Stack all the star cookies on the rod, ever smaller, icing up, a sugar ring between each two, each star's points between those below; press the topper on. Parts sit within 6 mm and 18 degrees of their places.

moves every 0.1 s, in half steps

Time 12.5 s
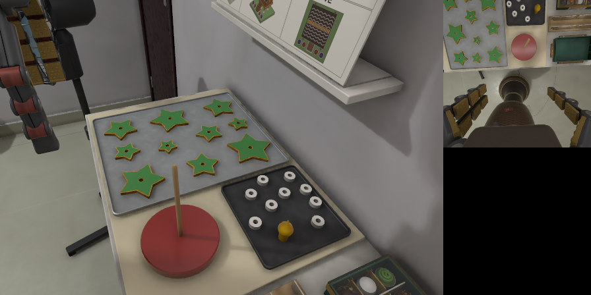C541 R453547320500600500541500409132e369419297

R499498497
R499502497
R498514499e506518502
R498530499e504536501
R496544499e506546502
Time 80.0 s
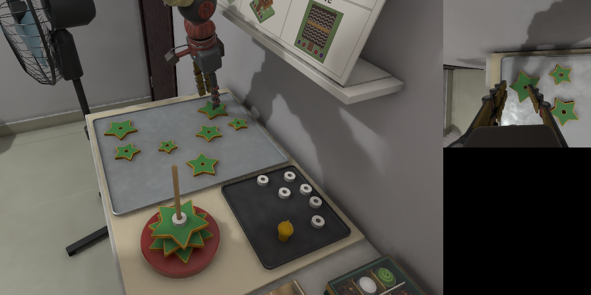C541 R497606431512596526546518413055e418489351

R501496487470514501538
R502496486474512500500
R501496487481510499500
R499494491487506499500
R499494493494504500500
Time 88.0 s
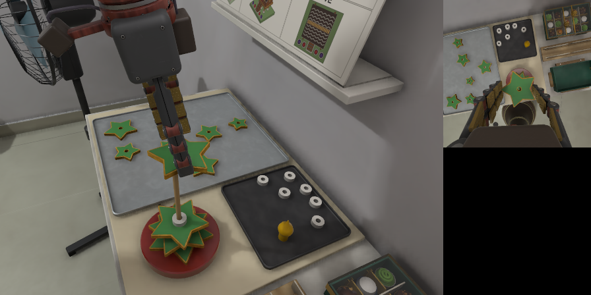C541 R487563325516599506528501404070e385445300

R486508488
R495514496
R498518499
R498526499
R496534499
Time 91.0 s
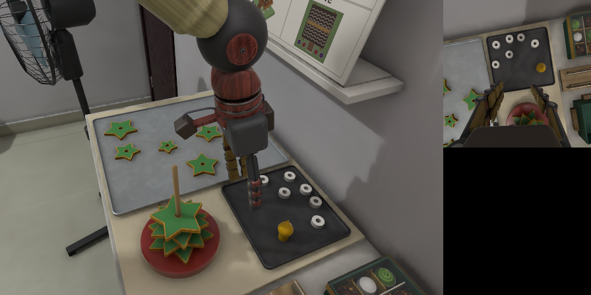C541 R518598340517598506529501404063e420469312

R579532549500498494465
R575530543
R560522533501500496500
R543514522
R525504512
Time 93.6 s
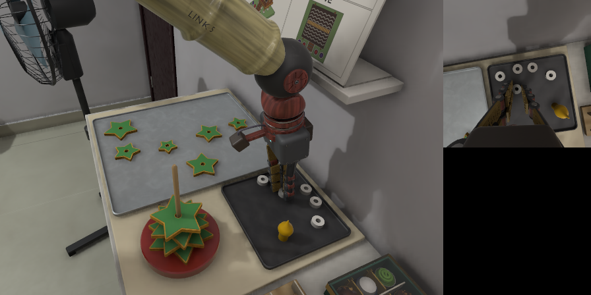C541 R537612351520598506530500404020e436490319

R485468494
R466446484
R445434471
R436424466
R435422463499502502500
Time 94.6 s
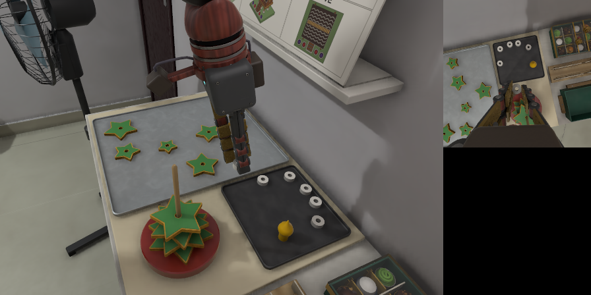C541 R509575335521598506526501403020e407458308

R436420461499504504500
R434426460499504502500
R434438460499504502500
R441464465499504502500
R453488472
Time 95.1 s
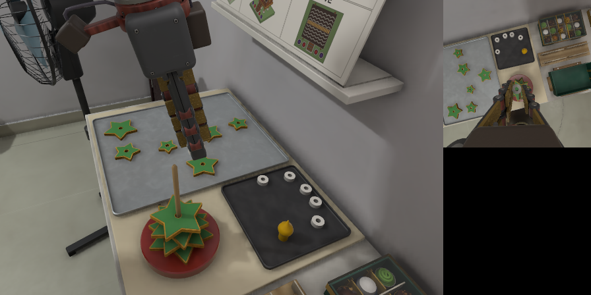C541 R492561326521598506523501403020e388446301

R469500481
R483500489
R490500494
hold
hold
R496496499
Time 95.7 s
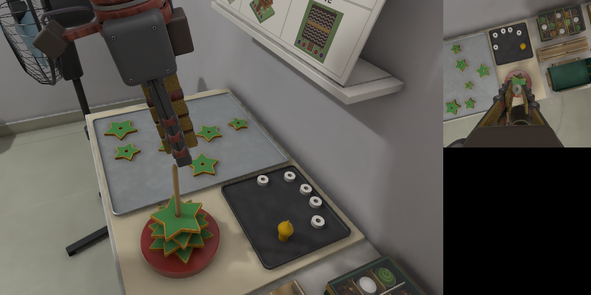C541 R489562324520598505522500403020e384445300

hold
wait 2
R491496496497500501500
R483496493496500505500
R481500493496500505500
R485508494497500503500
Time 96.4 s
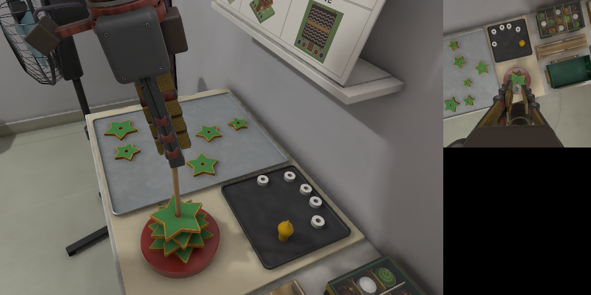C541 R486562323518598503522499403020e383445300

R491514496
R496516499
R498522499
R498530499
R496548499
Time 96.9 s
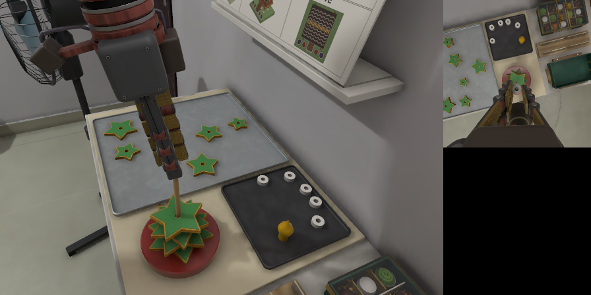C541 R486567323518598502522498403020e386446300

R494564498
R496574499
R496576499
R496566499
R496552499500500500511
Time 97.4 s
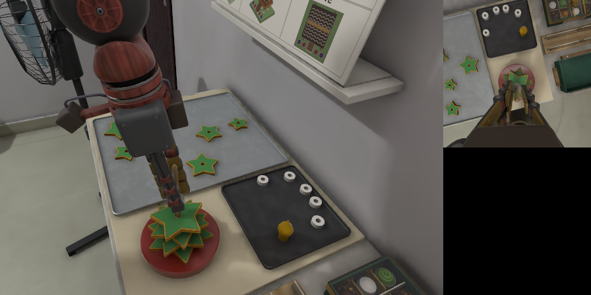C541 R486587323517598502522498403020e395452303

R496532499
R496518499
R496508499
hold
hold
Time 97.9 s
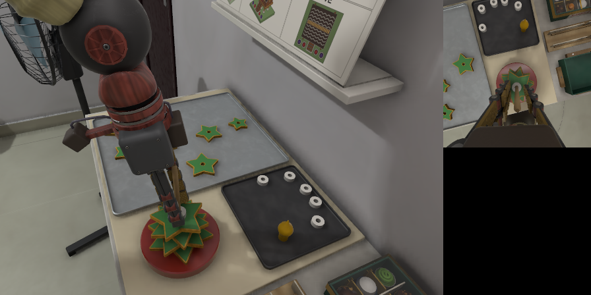C541 R485592323517599502522498403031e397454303

hold
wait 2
R494482498
R486470497
R460468492
R433478495500498500540
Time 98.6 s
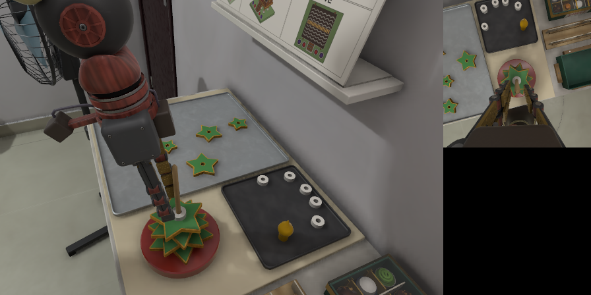C541 R480588322517598502523498403031e392451302

R429490521499492502540
R437504554499486504540
R449518583497480507540
R457522597497478507540
R457524601497476507540
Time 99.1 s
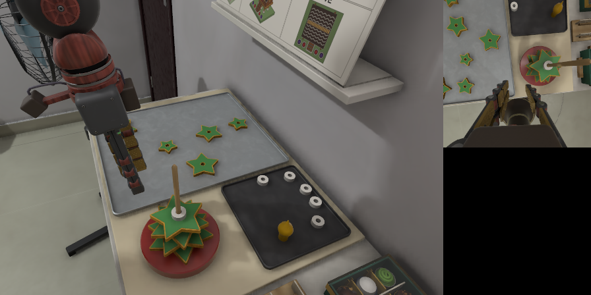C541 R465591341513599502538497407045e386449307

R457522601500476506540
R455522601500476506533
R456522599500476506500
R458522599500476506500
R460524600500478506500
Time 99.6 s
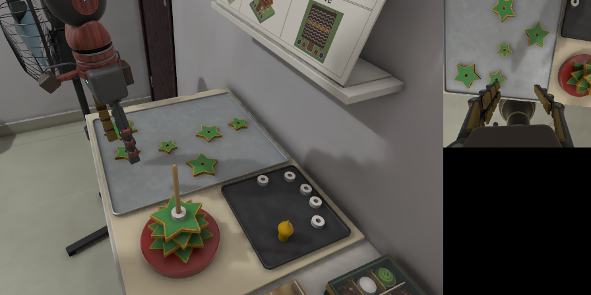C541 R454598368508600501557497418082e389454321

R459524602500478506500
R458522599500476506500
R458522599501476507500
R459520596501478507500
R466516579500482504500
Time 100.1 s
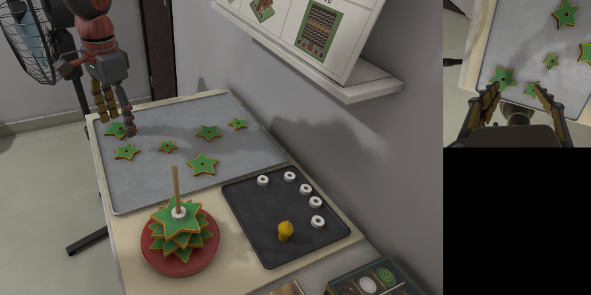C541 R443604395502600500573499432082e390461337

R476512559500486504500
R485506537501490503500
R492502520502494501500
R495500507
R497498501
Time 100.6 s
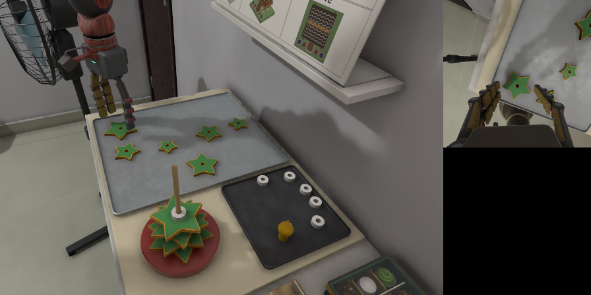C541 R440606403501600500577499437082e390465344

R498496499502500501500
hold
hold
hold
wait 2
Re514500514
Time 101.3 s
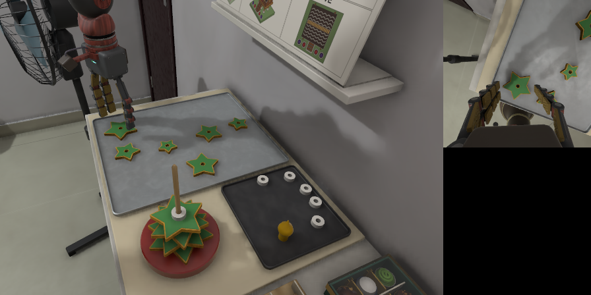C541 R440606403500600500577500437082e390465344

hold
hold
hold
hold
R499502497
R499510497
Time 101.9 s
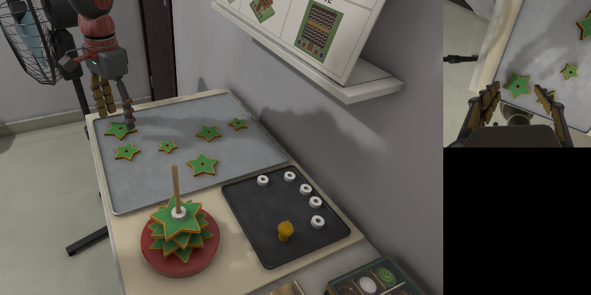C541 R440607403500600500577500437082e391464344

R496518499
R494524498500500500481
R494520498
R499514497
R499504497
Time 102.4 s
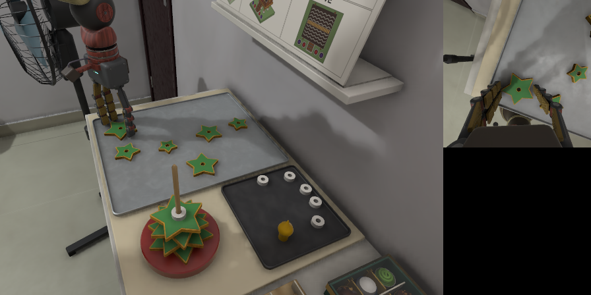C541 R439613403500600500577500437074e393467347

hold
hold
hold
hold
R501496498500500500497
hold
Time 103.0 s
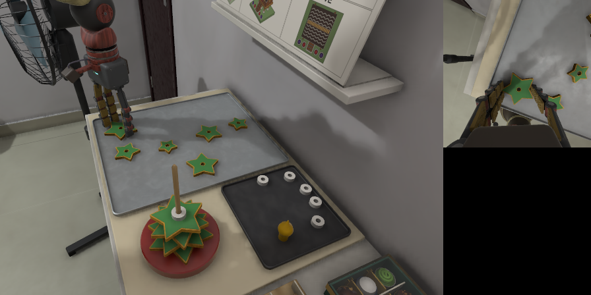C541 R439613403500600500577500437065e393467347

R499496497
hold
R499494497
R499482497
R504466491
R518450471
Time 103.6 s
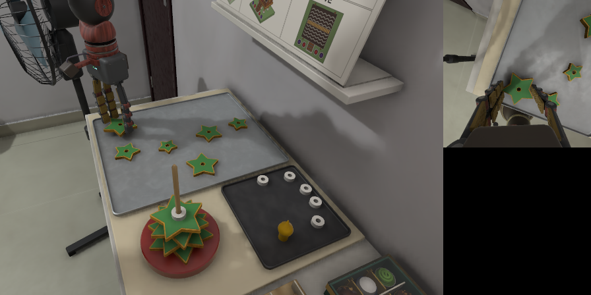C541 R440608402500600500577500437065e392466345

R532440446
R545436430500498500500
R550438423
R551442421
R553442422
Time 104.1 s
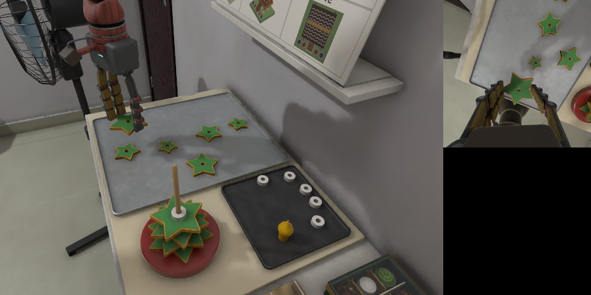C541 R453593383500600501578500437065e391457331

R553442422
R551440421
R552440420
R552440420
R554442420
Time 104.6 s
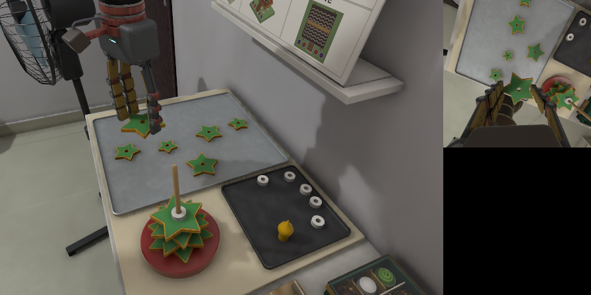C541 R465579365500600501578500437065e391451318

R553442422500498500500
R553440422
R554442420
R554446420
R551456421
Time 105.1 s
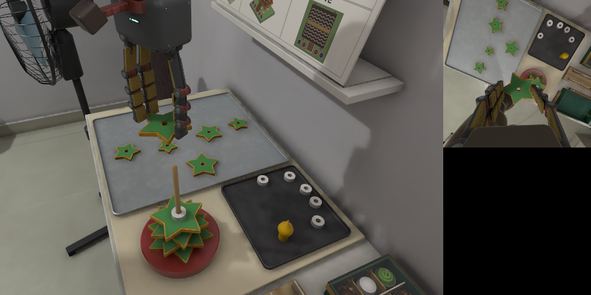C541 R480564344500600501578501438065e392448309

R544476434
R534494449
R520502467
R509500482
R504500491
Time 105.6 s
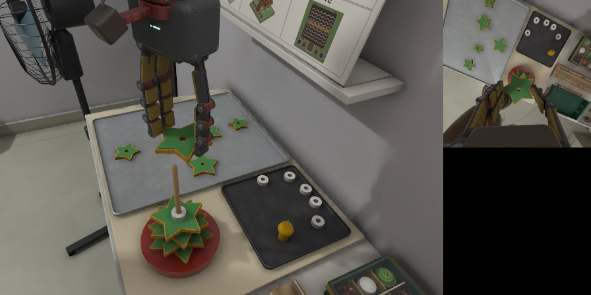C541 R488562332500600501578501438065e396449305

R500498496498500499500
R499498497
hold
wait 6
R496496500
hold
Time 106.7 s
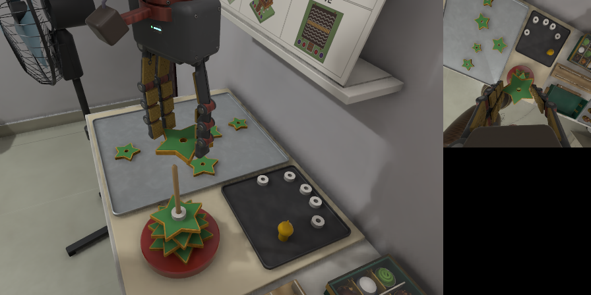C541 R488562332500600500578500438065e396449305

R498498499
R499498497
hold
R494498487
R492498477
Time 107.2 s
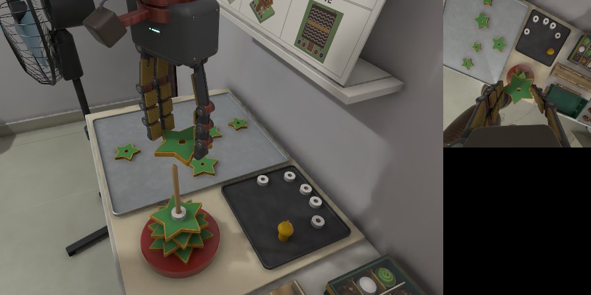C541 R488563330500600500579500438065e396449305

R488500465500498500500
R485502462
R488508471
R493512484
R500516496
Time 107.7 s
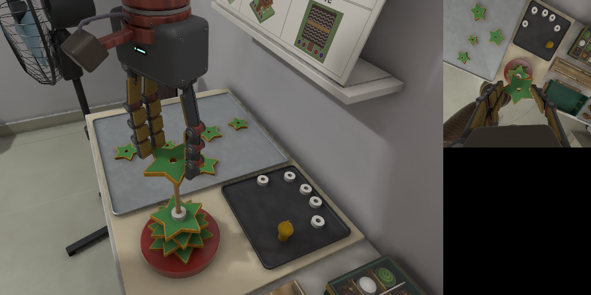C541 R486565323500600500579500439065e394448302

R500522500
R497534501
R496548499
R496566499
R498576499
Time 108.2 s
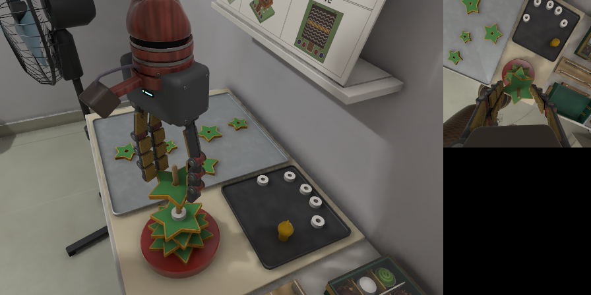C541 R486579324500600500579500439065e399452303

R498572499
R498558499500500500514
R496538499
R496522499
R499506497
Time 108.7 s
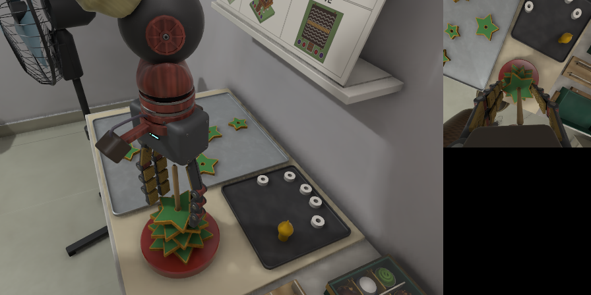C541 R486592324499600500579500439073e405457305

hold
hold
hold
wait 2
R499484502
R505472509
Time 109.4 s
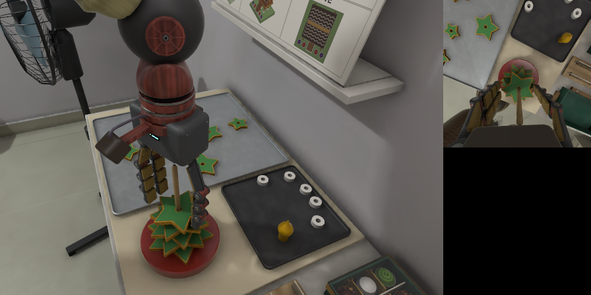C541 R486591324499600500579500439079e405457305

R523468529
R544476546503498499460
R571488537505496498460
R591500515509492495460
R603506492509490493500
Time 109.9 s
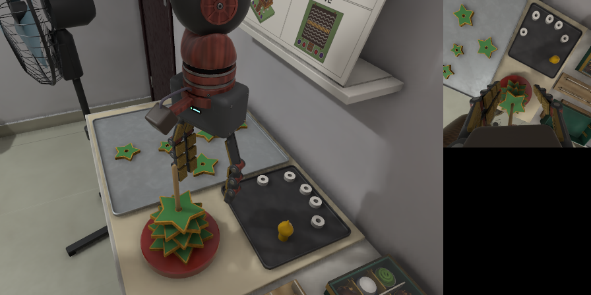C541 R501586332501600503581501441077e413462308

R604510477510488491460
R606510474513488490461
R605512475513488490500
R604520484510490491500
R600532493507492492500
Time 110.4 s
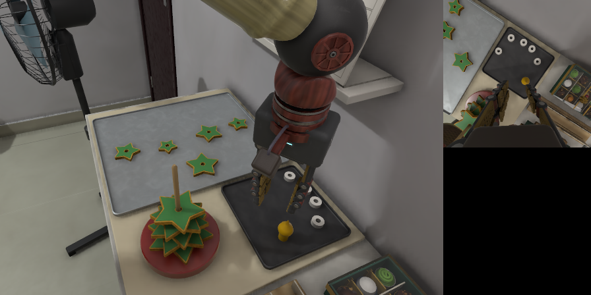C541 R530591327505599513587502450036e431477304

R589546508505494493500
R575556522
R557550525501500496500
R539536520
R523520512
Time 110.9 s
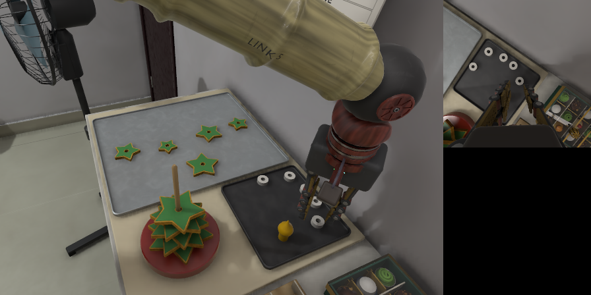C541 R549604331507599515588501453032e446498306

R511510504
R506502502
hold
R497500501
hold
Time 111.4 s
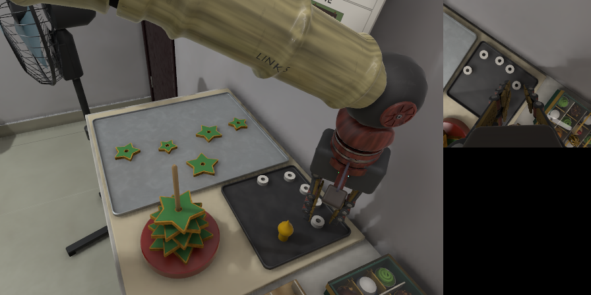C541 R551606332508598516588500453032e447501306

hold
hold
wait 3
R495494502
hold
hold
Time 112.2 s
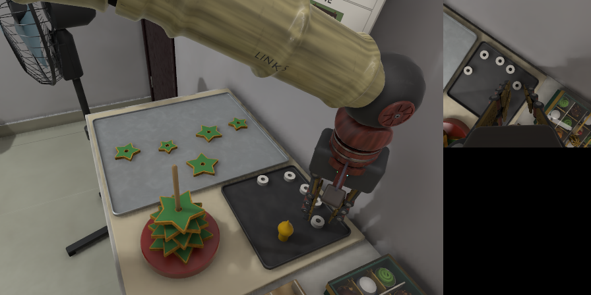C541 R551606332508598516588500453032e447501306

hold
R497502501
R497508501
R499518504
R498522506501500498486
R498520506
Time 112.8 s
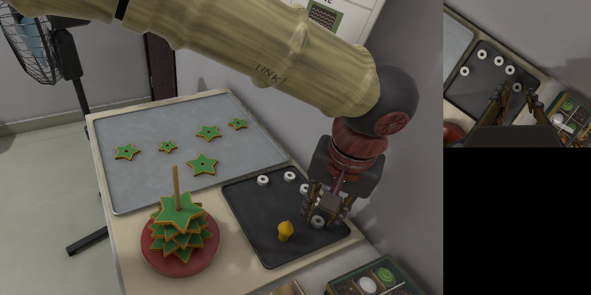C541 R551610333508598516588500453032e448503307

R499510504
R497502501
hold
hold
hold
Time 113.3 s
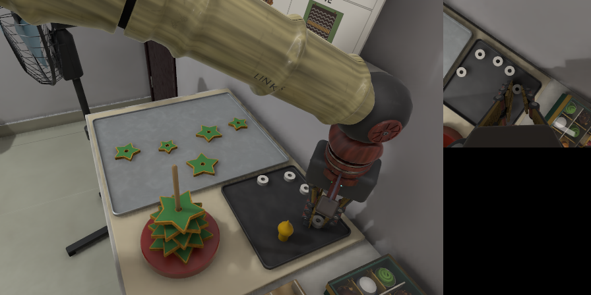C541 R551612333508598516588500453020e448504307

hold
hold
R494480498
R488462493
R463444485500504500500
R435434478500510500500
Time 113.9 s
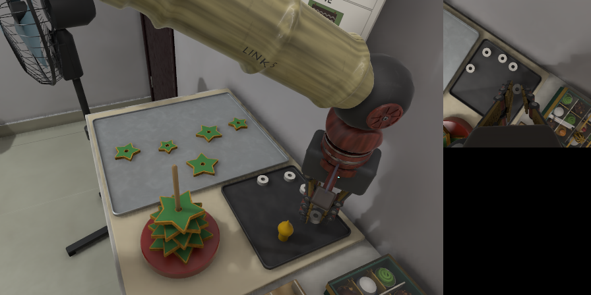C541 R546604331509598516587500451020e445497306

R421424481500520500500
R416420488499532502500
R416422494499538502500
R416422494499538502500
R414422493499538504500
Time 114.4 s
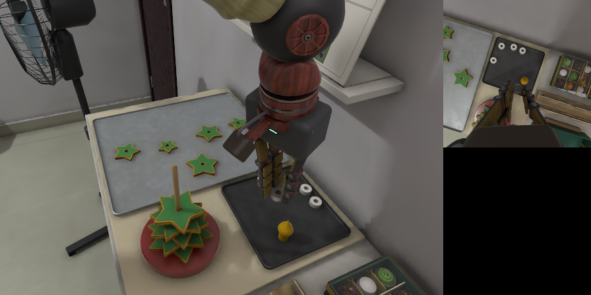C541 R524584328514598513568500427020e424470304

R414420493499540504500
R414422493499540502500
R414422493499540502500
R412426493499538502500
R414436493499536504500
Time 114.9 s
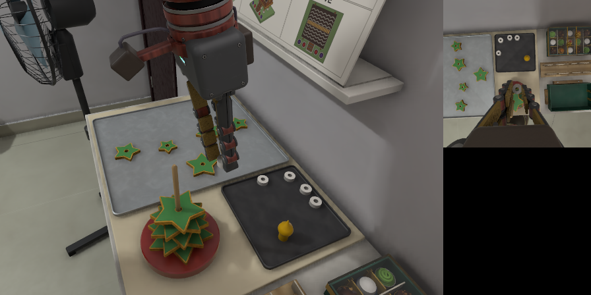C541 R501564326518598507538500407020e399451302

R423460493500530504500
R438484492501522503500
R459500494499514502500
R475502497499508502500
R488500497
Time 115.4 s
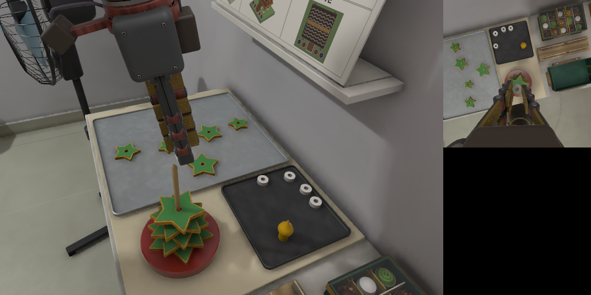C541 R489562325517598504523500403020e386446300

R494496498
hold
R496496499500502500500
hold
hold
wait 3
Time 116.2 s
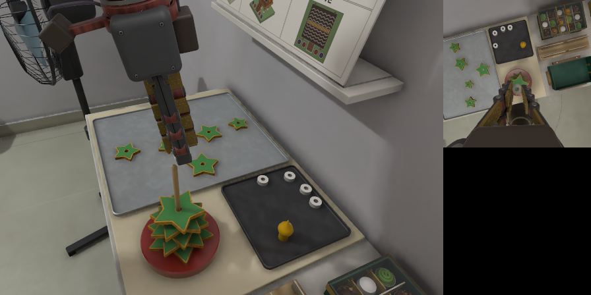C541 R489562324517598504522500402020e386445300

R499498497
hold
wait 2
R490500494
R482502491
R482506491
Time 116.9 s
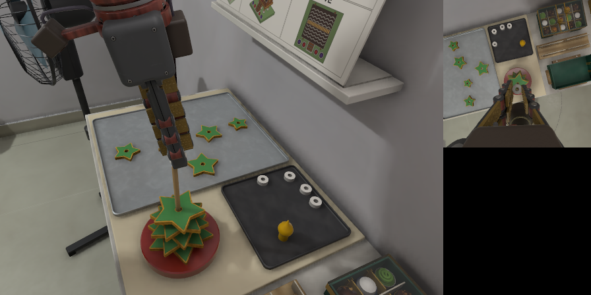C541 R487562323517598504522500403020e385445300

R490510494
R495516496
R498522499
R498530499
R496542499
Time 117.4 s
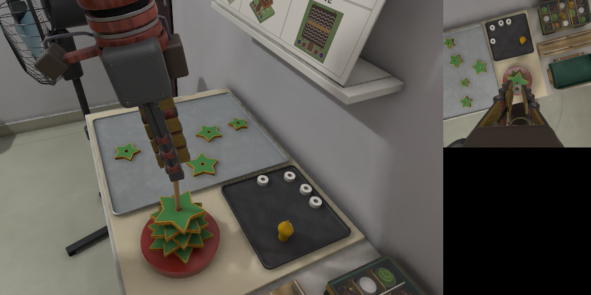C541 R486569323517598504522500402020e386446300

R499560497
R499572497
R499570497
R498556499500500500512
R496536499
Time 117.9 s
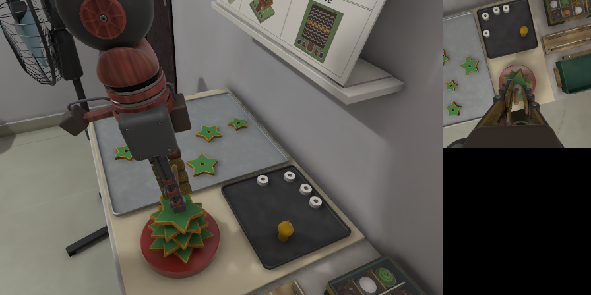C541 R486586323517599504522500403020e395452302

R496520499
R499508497
Re516494504
R498496499
hold
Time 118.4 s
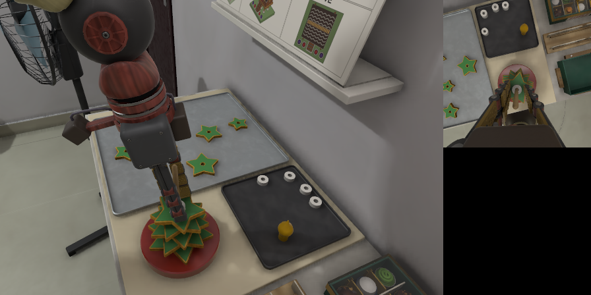C541 R486589323517599504522500403032e397452302

hold
hold
R503484499
R510472502
R535468510
R556480522500500500540
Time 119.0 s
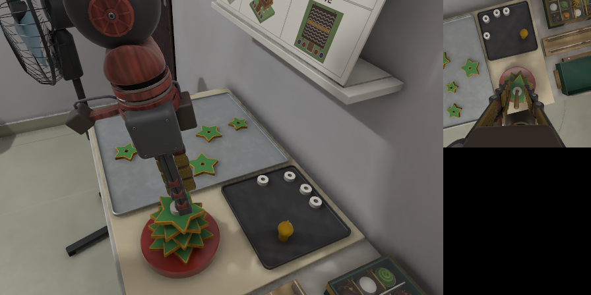C541 R490585324517598504522500402032e397452303

R551500544499502504540
R530520566500502506540
R506534582500504506540
R492540594499506508540
R486544598499506508536
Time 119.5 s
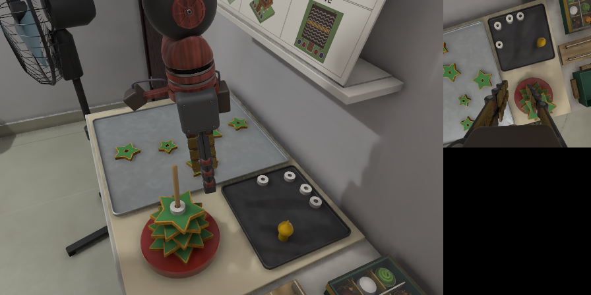C541 R497591342511599502519500402048e409460313

R487546596499504508500
R488546594500504511500
R489544591501506509500
R490536574500504506500
R492526553500502504500
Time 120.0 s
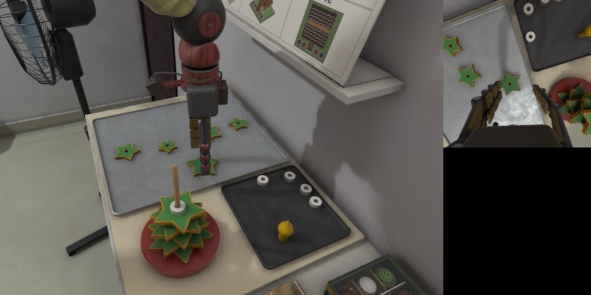C541 R495603366503600500515499401076e417472328

R494514532503502503500
R498506516
R498500506502500501500
R499498502
hold
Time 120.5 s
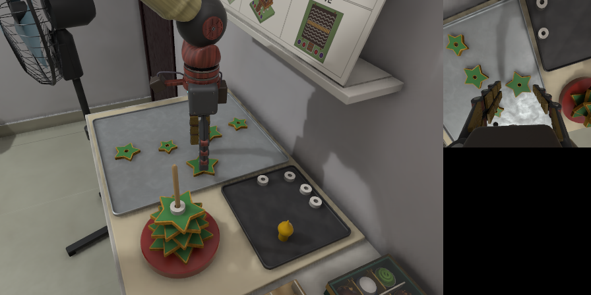C541 R494606373500600500514500401076e419475331

hold
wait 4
R500496496
hold
hold
hold
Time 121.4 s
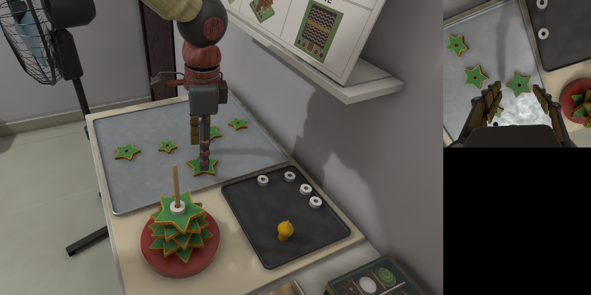C541 R494606373500600500514500401076e419475331

R499502497
R500508496
R501518492
R503524493500500500481
R502520494
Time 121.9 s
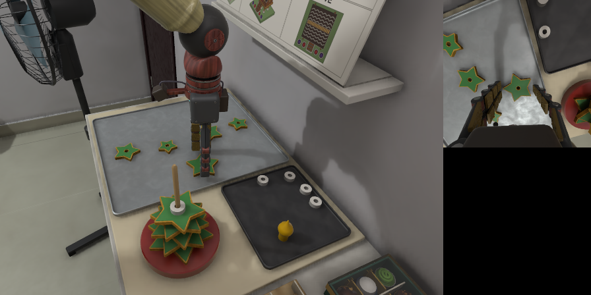C541 R495611372500600500514500401076e420477331

R501512498
hold
R497498497
hold
hold
